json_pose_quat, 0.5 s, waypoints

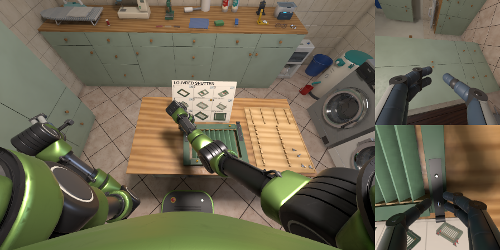R 557 16 74, 0 3 -100, -3 100 3, 22, tips 0 -20 145, 12 19 147, -12 20 146. L 391 591 422, 64 72 -26, -20 -17 -96, 20, tips 0 19 146, 12 -18 147, -12 -18 147. Base. Camera 100 4 931, 49 1 -87, 2 -100 0
{"right": {"position": [0.557, 0.016, 0.074], "rotation": [0.001, -0.016, 1.000, 0.013], "gripper": 0.022, "thumb": [0.000, -0.020, 0.145], "index": [0.012, 0.019, 0.147], "middle": [-0.012, 0.020, 0.146]}, "left": {"position": [0.391, 0.591, 0.422], "rotation": [0.572, -0.736, 0.298, -0.205], "gripper": 0.020, "thumb": [0.000, 0.019, 0.146], "index": [0.012, -0.018, 0.147], "middle": [-0.012, -0.018, 0.147]}, "base": [0.000, 0.000, 0.000]}

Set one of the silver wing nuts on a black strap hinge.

{"right": {"position": [0.520, -0.120, 0.086], "rotation": [-0.002, 0.008, 1.000, 0.011], "gripper": 0.009, "thumb": [0.000, -0.015, 0.144], "index": [0.012, 0.013, 0.145], "middle": [-0.012, 0.015, 0.146]}, "left": {"position": [0.391, 0.590, 0.422], "rotation": [0.573, -0.735, 0.298, -0.205]}}
